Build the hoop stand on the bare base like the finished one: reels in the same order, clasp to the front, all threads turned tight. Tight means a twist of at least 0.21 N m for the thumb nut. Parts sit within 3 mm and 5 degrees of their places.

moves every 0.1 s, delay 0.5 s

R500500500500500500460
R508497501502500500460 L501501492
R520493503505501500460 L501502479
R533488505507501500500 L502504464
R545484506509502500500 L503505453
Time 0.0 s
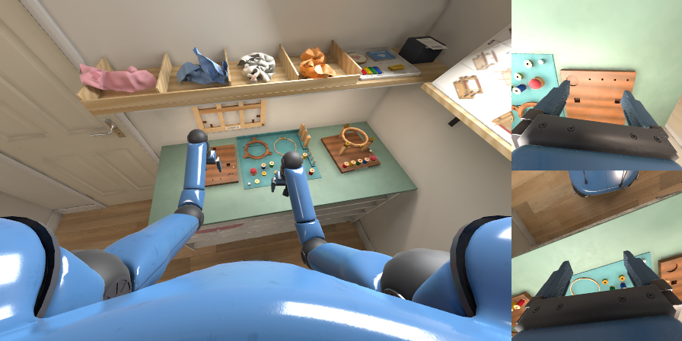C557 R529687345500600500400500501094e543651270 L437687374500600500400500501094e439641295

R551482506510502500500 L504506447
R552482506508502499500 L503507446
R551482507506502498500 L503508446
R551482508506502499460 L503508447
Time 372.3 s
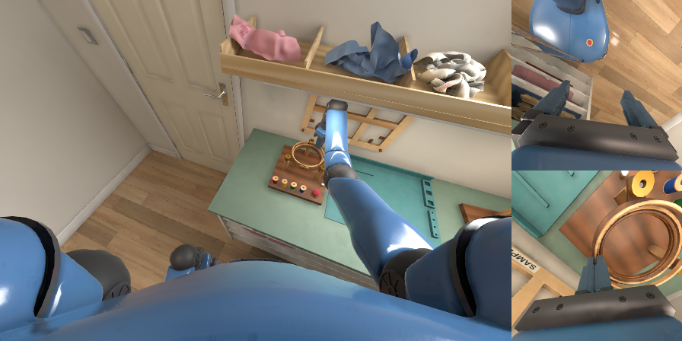C557 R577668396500600500420500440005e562618318 L441701268500600500400500501094e436633188

hold
R500501499499500500510
hold
hold
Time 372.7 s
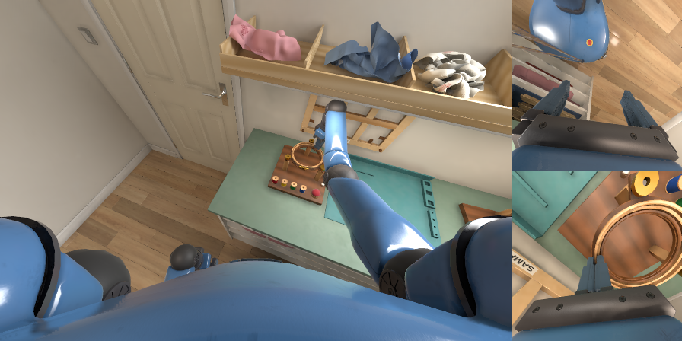C557 R577670397500600500420500440005e562618318 L441701268500600500400500501094e437633188

hold
hold
hold
hold
hold
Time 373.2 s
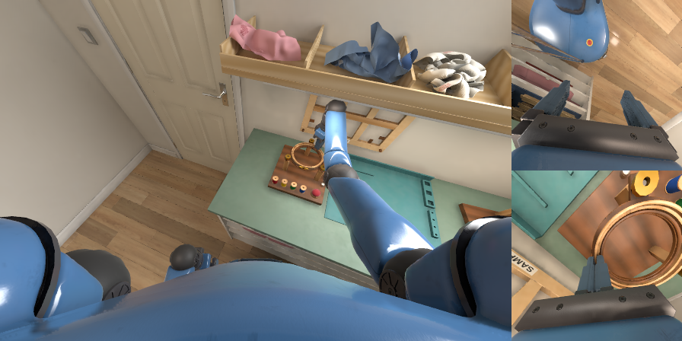C557 R577670397500600500420500440005e562617318 L442702268500600500400500501094e437633188

R499491496502499499540
R498482490505499499540
R497478482508500499540
R496478476510500498540
R495478473512500498540
R495479472514500498540
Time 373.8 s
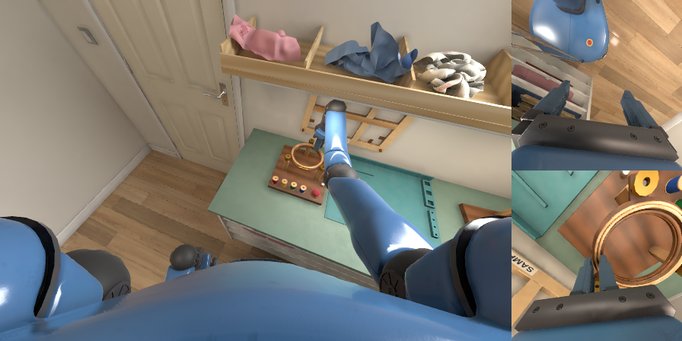C557 R577670396500600500420500440014e562617318 L442701268500600500400500501094e437633188

R495481472514500497540
R496485475511500498534
R497490481507500499500
R498496489503500500500
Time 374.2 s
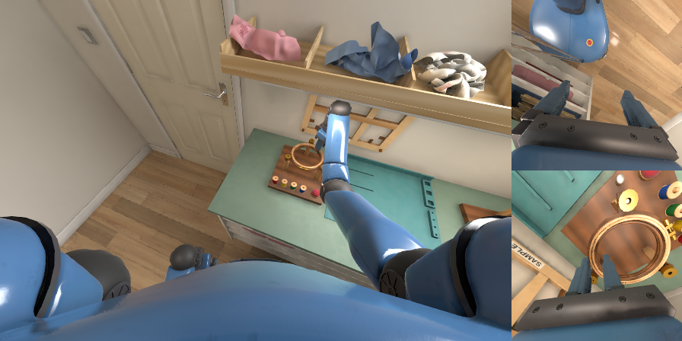C557 R575661389502599511421509440031e560629308 L441701268500600500400500501094e437633188

R499500495501500500500 L500500500
hold
hold
hold
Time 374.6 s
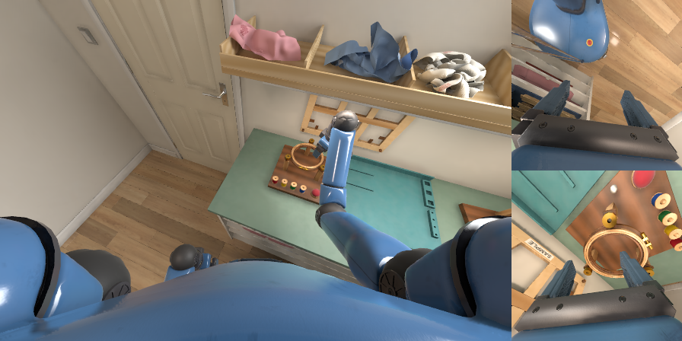C557 R573653378506595531421524443089e557641294 L442701268500600500400500501094e437633189

hold
hold
hold
hold
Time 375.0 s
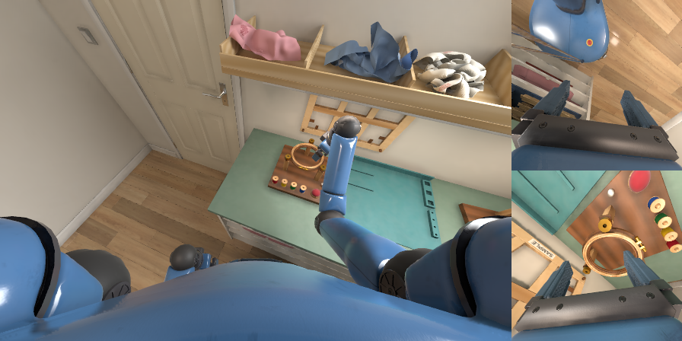C557 R572652374506594534421526444094e556643290 L441702268500600500400500501094e437633188

hold
hold
hold
R500500499
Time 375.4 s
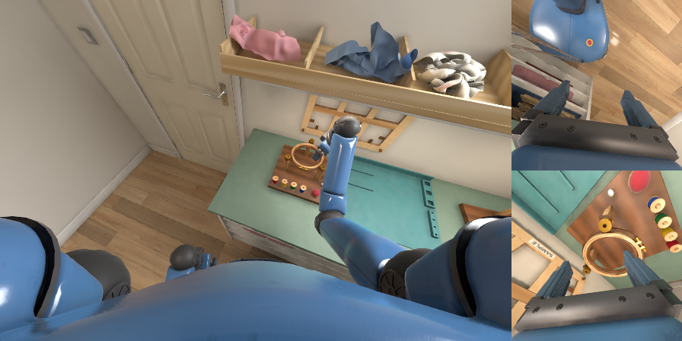C557 R572652375506594534421526444094e556643290 L441702268500600500400500501094e437633188

hold
hold
hold
hold
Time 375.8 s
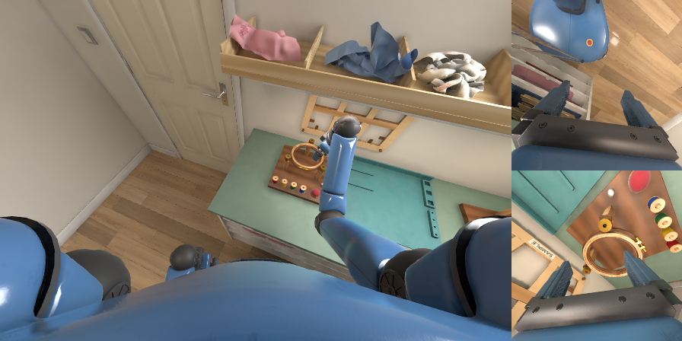C557 R572652375506594534421526444094e556643290 L441702268500600500400500501094e437633188

done
